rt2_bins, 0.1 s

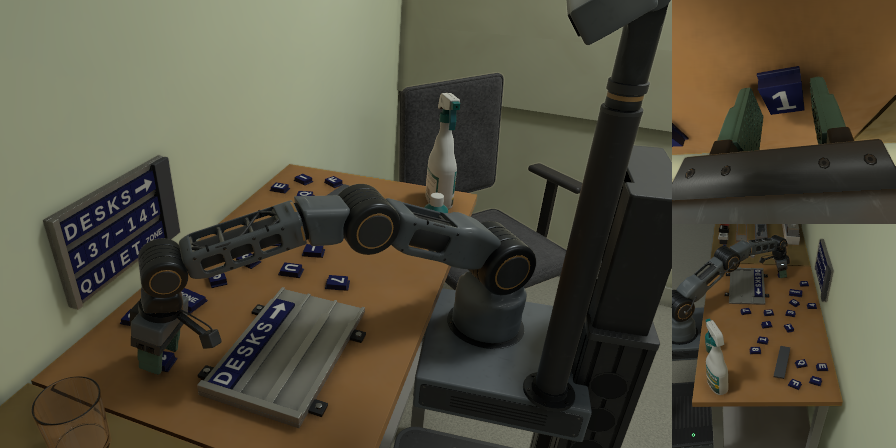R 607 357 23, 21 1 -98, -4 100 1, 47. Base. Camera 111 970 690, 24 -84 -49, -96 -27 0

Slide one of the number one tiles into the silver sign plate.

0 128 128 127 128 128 128 191 128 128 128
